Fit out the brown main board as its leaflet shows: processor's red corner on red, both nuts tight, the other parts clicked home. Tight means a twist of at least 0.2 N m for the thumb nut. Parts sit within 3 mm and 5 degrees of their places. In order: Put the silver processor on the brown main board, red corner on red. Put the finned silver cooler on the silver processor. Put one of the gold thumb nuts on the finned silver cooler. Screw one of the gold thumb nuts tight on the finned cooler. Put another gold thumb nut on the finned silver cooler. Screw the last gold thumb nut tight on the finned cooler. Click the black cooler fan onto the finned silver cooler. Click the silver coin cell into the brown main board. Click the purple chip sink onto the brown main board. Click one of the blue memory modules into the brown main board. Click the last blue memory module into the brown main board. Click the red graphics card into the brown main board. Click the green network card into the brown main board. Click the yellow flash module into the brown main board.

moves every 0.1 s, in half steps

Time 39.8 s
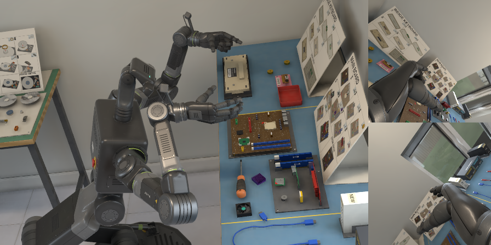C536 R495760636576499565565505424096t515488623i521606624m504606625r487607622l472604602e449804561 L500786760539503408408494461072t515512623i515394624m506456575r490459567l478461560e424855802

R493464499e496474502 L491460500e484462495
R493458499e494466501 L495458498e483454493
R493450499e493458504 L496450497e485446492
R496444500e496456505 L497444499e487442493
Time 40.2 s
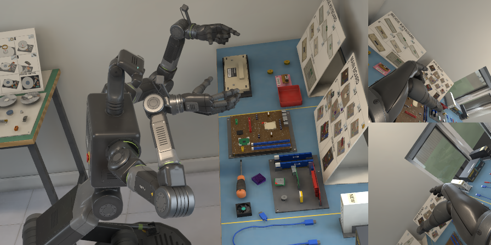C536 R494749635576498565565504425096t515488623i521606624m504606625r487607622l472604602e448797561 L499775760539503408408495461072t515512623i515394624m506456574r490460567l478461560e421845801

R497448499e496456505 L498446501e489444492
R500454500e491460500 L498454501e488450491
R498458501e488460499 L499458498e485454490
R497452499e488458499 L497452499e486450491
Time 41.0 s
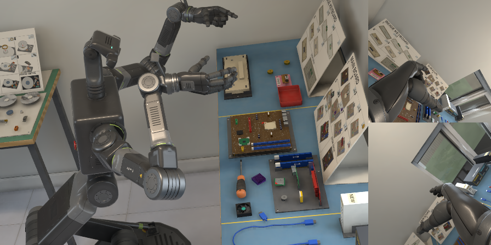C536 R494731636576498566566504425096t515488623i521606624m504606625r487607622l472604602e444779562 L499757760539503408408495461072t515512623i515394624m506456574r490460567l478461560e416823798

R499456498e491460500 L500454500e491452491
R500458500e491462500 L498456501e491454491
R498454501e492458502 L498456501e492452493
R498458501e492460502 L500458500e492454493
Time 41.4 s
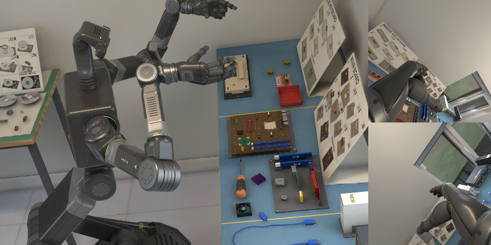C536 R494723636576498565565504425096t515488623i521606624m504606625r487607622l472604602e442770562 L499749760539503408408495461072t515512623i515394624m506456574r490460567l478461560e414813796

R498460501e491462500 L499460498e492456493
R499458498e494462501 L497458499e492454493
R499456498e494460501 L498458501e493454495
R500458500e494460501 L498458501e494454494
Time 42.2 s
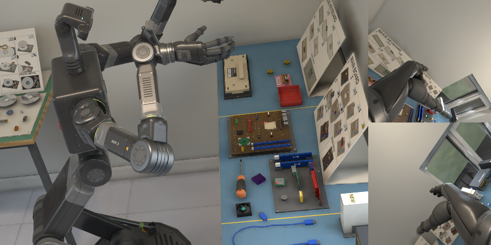C536 R495704636576498565565504424096t515488623i521606624m504606625r487607622l472604602e440754563 L500731760539503408408495461072t515512623i515394624m506456574r490460567l478461560e412794793

R500460500e499462503 L498460501e495456496
R500458500e499462503 L498458501e497456495
R500460500499500503500e499464503 L500462500499500503500e497458495
R500468500e498468501 L500470500e495464496
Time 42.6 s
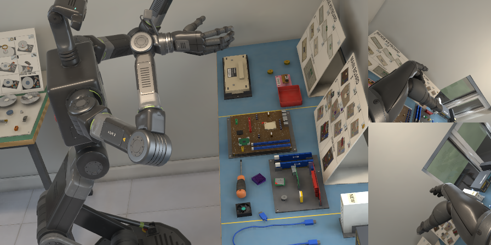C536 R495696636576499565565505424096t515488623i521606624m504606625r487607622l472604602e440746563 L500723760539503408408494461072t515512623i515394624m506456574r490460567l478461560e411785792

R500478500e498478501 L500478500e494474497
R498486501e501492502 L498486501e496486497
R497494499e505500504
Re501500502 L497496499
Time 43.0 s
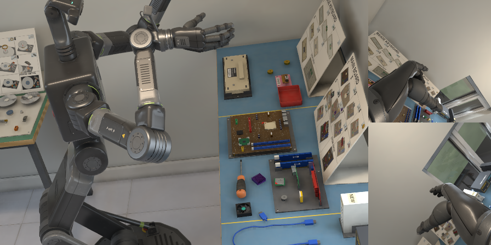C536 R496695636576500565565505424096t515488623i521606624m504606625r487607622l472604602e440743564 L500721760539503408408494461072t515512623i515394624m506456574r490460567l478461560e410781792

hold
hold
hold
B500498498
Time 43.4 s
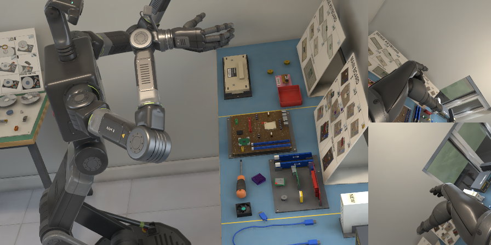C536 R496695636576500565565505424096t515488623i521606624m504606625r487607622l472604602e440743564 L500721760539503408408494461072t515512623i515394624m506456574r490460567l478461560e410781792

B502493493
B505484485
B508475476
B510466467
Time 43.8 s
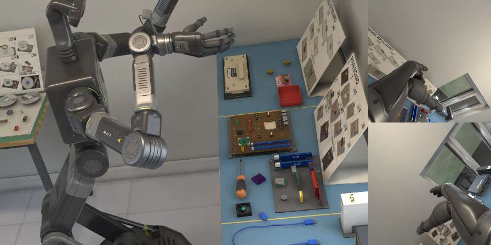C536 R496694627578500562562505422096t515488623i521606624m504606625r487607622l472604602e438743555 L505721751536502407407494464072t515512623i515394624m506456574r490460567l478461560e417781785

B512457459
L501498493 B513450453
B514444447
B515439442
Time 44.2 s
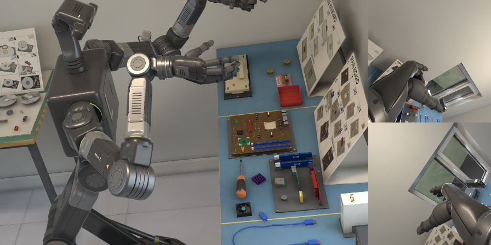C536 R498695591586500551551505414096t515488623i521606624m504606625r487607622l472604602e430743529 L523721713523503403403494477072t515512623i515394624m506456574r490460567l478461560e440781759

B516435438
B517433437
B517433436
B517433436
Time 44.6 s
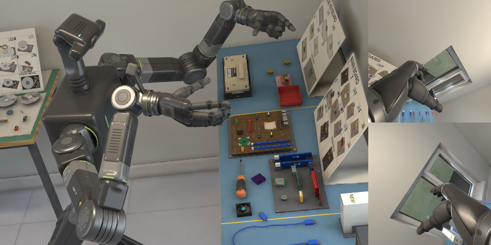C536 R490695537594500533533505406096t515488623i521606624m504606625r487607622l472604602e413743495 L540721651502503400400494497072t515512623i515394624m506456574r490460567l478461560e465781719

R495496503 B516435438
B516439441
B515442444
B514447450
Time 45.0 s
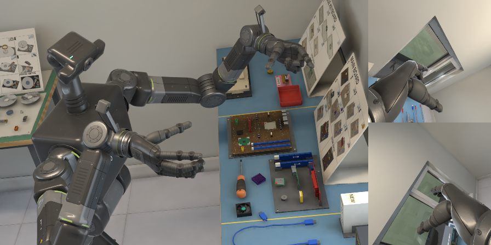C536 R475695495599499516516505402096t515488623i521606624m504606625r487607622l472604602e392743465 L543721598486503401401494514072t515512623i515394624m506456574r490460567l478461560e481781678

B512454457
B510461463
B508470471
B506479480
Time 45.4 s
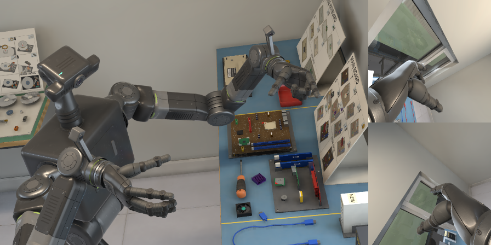C536 R462695471600499507507505400096t515488623i521606624m504606625r487607622l472604602e376743449 L541721567476503403403494524072t515512623i515394624m506456574r490460567l478461560e488781650

B504489489
hold
hold
hold
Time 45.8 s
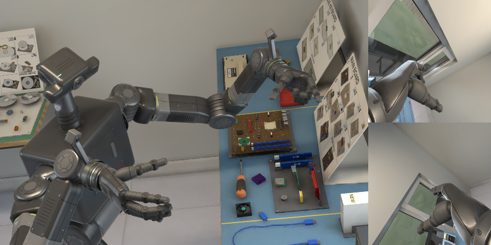C536 R462694470600500506506505400096t515488623i521606624m504606625r487607622l472604602e374743446 L541721565475503403403494525072t515512623i515394624m506456574r490460567l478461560e489781645

hold
hold
hold
hold
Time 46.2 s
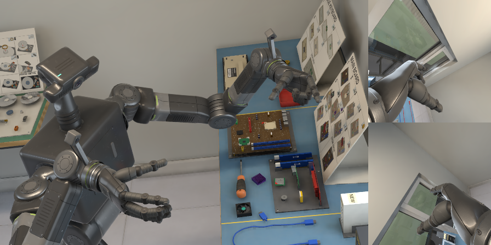C536 R461695469600499505505505400096t515488623i521606624m504606625r487607622l472604602e373743446 L541721564475503403403494525072t515512623i515394624m506456574r490460567l478461560e489781645

hold
hold
L499500503
L500512504504498500500
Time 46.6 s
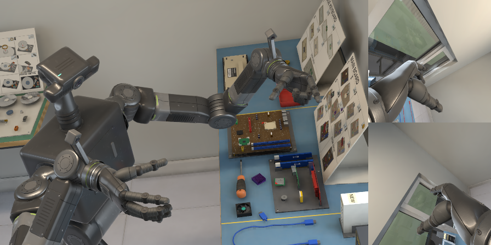C536 R461695469600500505505505400096t515488623i521606624m504606625r487607622l472604602e373743446 L541721565475503403403494525072t515512623i515394624m506456574r490460567l478461560e489781645

L506538506513492502500
L512568514521486505500
L515598524530482504500e477528533
L517626536537476505500e470534541
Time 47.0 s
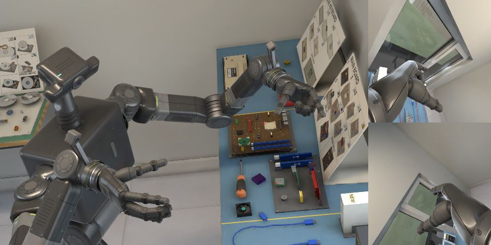C536 R461695469600499505505505400096t515488623i521606624m504606625r487607622l472604602e373743446 L544738568485519403402488513072t515512623i515394624m506456574r490460567l478461560e486784650

L515648549547472507500e462534552
L508664561554470507500e456530562
L499666578557468505500e450524568
L489670593564466504500e444520573
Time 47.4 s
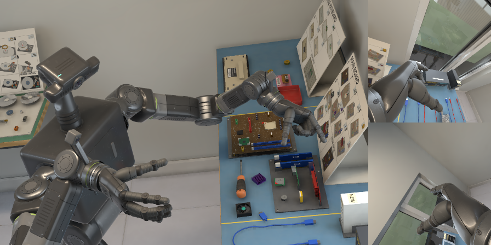C536 R461695469600500505505505400096t515488623i521606624m504606625r487607622l472604602e373743446 L547770580502550413402484489072t515512623i515394624m506456574r490460567l478461560e477791662

L476658604566468501500e442510574
L467646611567470498500
L459624613563472495500
L450602609561476492500
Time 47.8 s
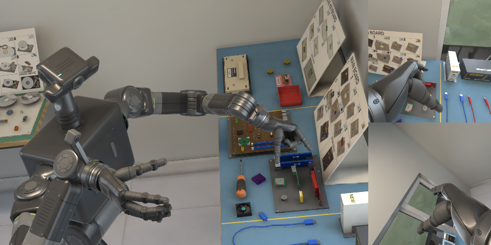C536 R461695469600499505505505400096t515488623i521606624m504606625r487607622l472604602e373743446 L540804607521585451408499460072t515512623i515394624m506456574r490460567l478461560e464792678

L445576600558480489500
L444556589552486488500
L446538577545490487500
L451524561539494488500
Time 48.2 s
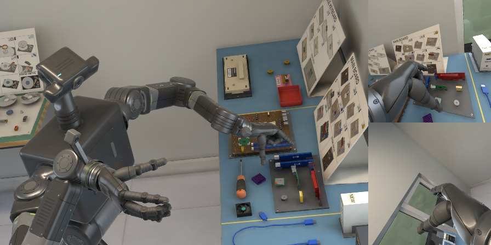C536 R461694469600499505505505400096t515488623i521606624m504606625r487607622l472604602e373743446 L530815626533593486414523456072t515512623i515394624m506456574r490460567l478461560e455786690

L458512545532496487500
L467506531524498489500
L474502523519500492500
L484500513512500496500
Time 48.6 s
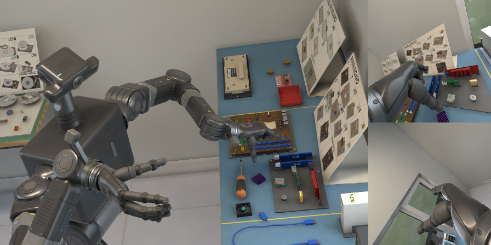C536 R461694469600499505505505400096t515488623i521606624m504606625r487607622l472604602e373743446 L523817633539592501416536460072t515512623i515394624m506456574r490460567l478461560e451782694

L492500507
L498500501
hold
hold
hold
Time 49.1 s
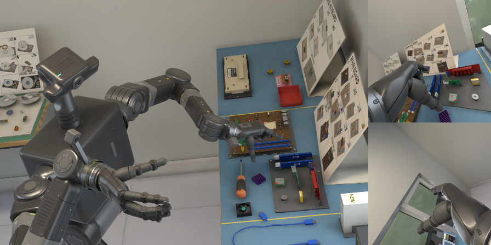C536 R461694469600499505505505400096t515488623i521606624m504606625r487607622l472604602e373743446 L523817633540592502416537460072t515512623i515394624m506456574r490460567l478461560e451781695

L502500499498496501500t500494502i500505502
L502500499497492504500t500489502i500511502
L502502499494486506500t500489501i500511501
L504504498492482507500t500490499i500512496
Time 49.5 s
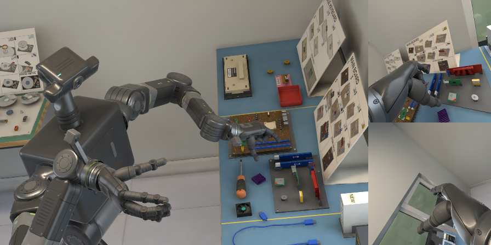C536 R461694469600499505505505400096t515488623i521606624m504606625r487607622l472604602e373743446 L523817633537593502418533453055t515501625i515407626m506456574r490460567l478461560e451784693

L506508499490474510500t500492495i500510491e515536469
L509510500489470513500t500490490i500512484e519540463
L509514500489468513500t501488484i500506490
L509518500491468512500t500495491i500503493
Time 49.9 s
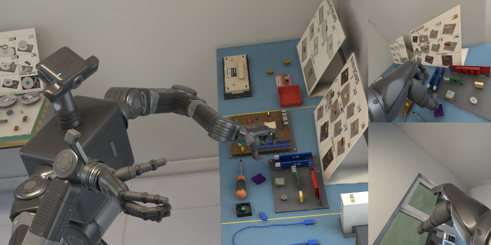C536 R461695469600499505505505400096t515488623i521606624m504606625r487607622l472604602e373743446 L524820633528596501428522434034t516486612i515420611m506456574r490460567l478461560e454792686

L512520501491468512500t500496492i501502496
L512520501491466514500t499497499i500504499m500500499r500500499l501500499
L512524501491466514500t500499498i500501499m500501500l501500500
L512526496493468513500t500498500i500502499m500500499e527516458
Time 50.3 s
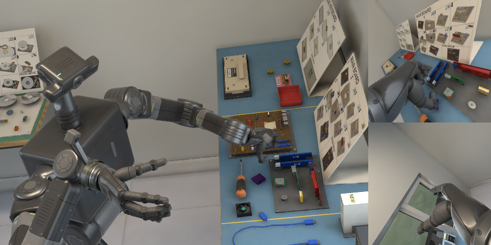C536 R461695469600499505505505400096t515488623i521606624m504606625r487607622l472604602e373743446 L526825633519598500444511418030t516484608i516423608m506457574r490460566l479461560e458800675

L511526494495472512500t500494499i501505498m500500497r500500497l500500498e551458493
L509524500497472511500t500500499i500499500m500500501r499500500l499500500e561428512
L508524507497468511500m500500502r500500501l500500501e554432507
L507528505495468512500m500500502l500500501e543454491
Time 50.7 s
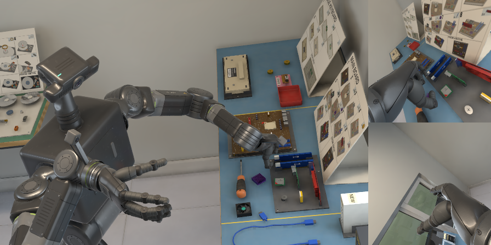C536 R461694469600499505505505400096t515488623i521606624m504606625r487607622l472604602e373743446 L528831633511599501463505407029t516483607i516423608m506457574r490460566l478461560e469791674

L508528502496468514500e539464484
L507530501496468514500e536474478
L504530500498472513500e528484476
L503530501499476510500e517496477
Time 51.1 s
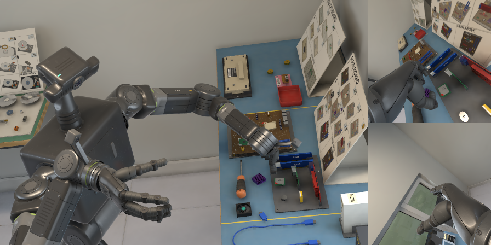C536 R461695469600500505505505400096t515488623i521606624m504606625r487607622l472604602e373743446 L529837633503600501481501402030t516484607i516422608m506457575r490460566l478461560e476785670

L503528501498484505500e508506482
L500524500499494503500e501510490
L498516501e498506496
L498508501
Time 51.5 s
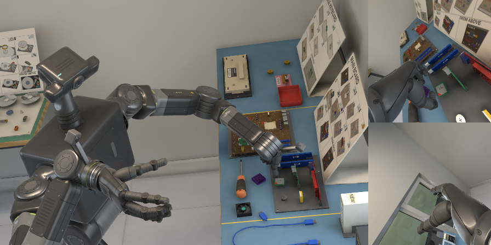C536 R461694469600499505505505400096t515488623i521606624m504606625r487607622l472604602e373743446 L529843633500600500488500401030t516484607i516422608m506457575r490460566l478461560e477786668

hold
hold
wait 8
L502492495
L503486489
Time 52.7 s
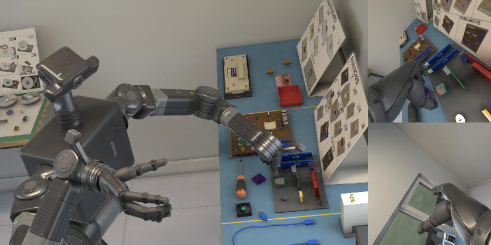C536 R461695469600499505505505400096t515488623i521606624m504606625r487607622l472604602e373743446 L529843633500600500488500401030t516484607i516422608m506457575r490460566l478461560e477786667

L507492483497502499500
L507502483
L505508488
L502510495
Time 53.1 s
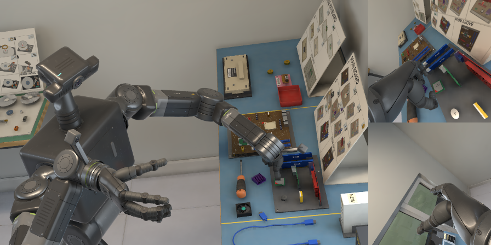C536 R461695469600499505505505400096t515488623i521606624m504606625r487607622l472604602e373743446 L531842630500600499487499401030t516484607i516422608m506457574r490460566l478461560e478787665

L500508500
L498504501
hold
hold
hold
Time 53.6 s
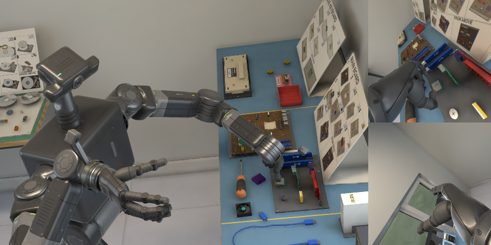C536 R461695469600499505505505400096t515488623i521606624m504606625r487607622l472604602e373743446 L531844630500600499487499401030t516484607i516422608m506457575r490460566l478461560e478787664

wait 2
L498510501
L498522501500498500500
L498538501
L498544501
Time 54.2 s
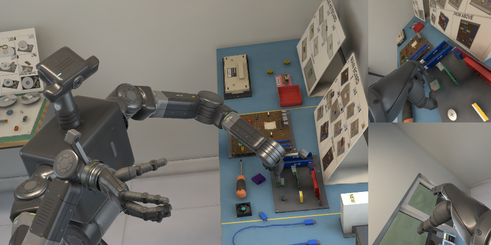C536 R461695469600499505505505400096t515488623i521606624m504606625r487607622l472604602e373743446 L531847630500600499488499401030t516484607i516422608m506457574r490460566l478461560e477789664

L498542501
L500530500500500500500t501496499i501503500
L500514500t501490499i501509500
L499504498t501487499i501512500
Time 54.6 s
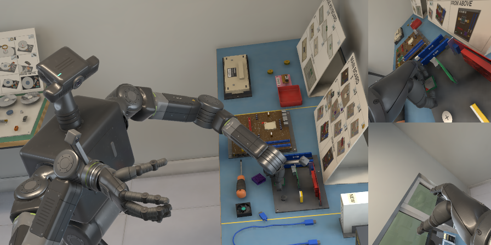C536 R461695469600499505505505400096t515488623i521606624m504606625r487607622l472604602e373743446 L531855630500600499488499401024t516480607i517426608m506457575r490460566l478461560e476792662

Li501511500
Lt500499500i500501499
Lt500502499i501503498m500500498r500500498l501500499
L498502501t500500498i501504497m500500497r500500497l501500497
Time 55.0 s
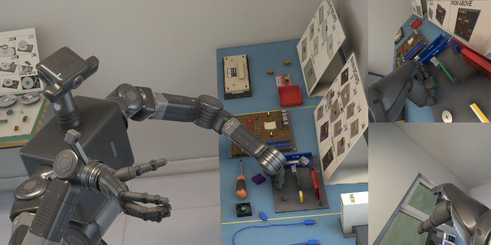C536 R461695469600499505505505400096t515488623i521606624m504606625r487607622l472604602e373743446 L531855630500600499488499401020t516477607i517430608m506457574r490460566l479461559e476792662

Lt501498498i501506498m500500497r500500497
Lt500496499i500504499m500500497r500500497l501500497
Lt500497499m500500497r500500497
Lm500500497r500500497l500500498
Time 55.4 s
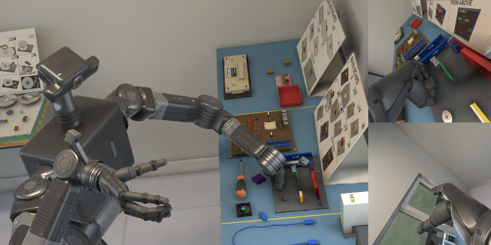C536 R461695469600499505505505400096t515488623i521606624m504606625r487607622l472604602e373743446 L531855630500600499488499401020t517478607i517430607m506456570r490460562l479461556e476792662

Lm500500497r500500497l500500498
hold
Li501505499m500500497r500499498l500499498
hold
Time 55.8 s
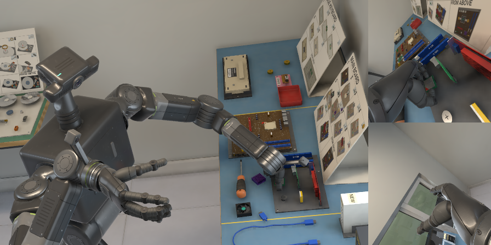C536 R461695469600499505505505400096t515488623i521606624m504606625r487607622l472604602e373743446 L531855630500600499488499401020t517478607i517430608m506456566r491460558l479460553e476792662

Lt500498499i501504499
Lt500499500i500501500m500500501r500500501l500500501
Lt500501500i500499500m500500502r500501501l500501501
Lt500502500
Lt500503500i500498500
Lt499503500i499497500
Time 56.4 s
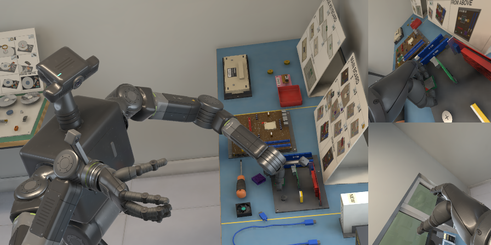C536 R461695469600499505505505400096t515488623i521606624m504606625r487607622l472604602e373743446 L531855630500600499488499401022t517480607i517429608m506456567r491460559l478461554e476792662

Lt499503500i499495500m500500502r500500502l500500502
Lm500500504r500500503l501501502
Lm500500505r500500503l501501503
Lm500500504r499499503l500500502
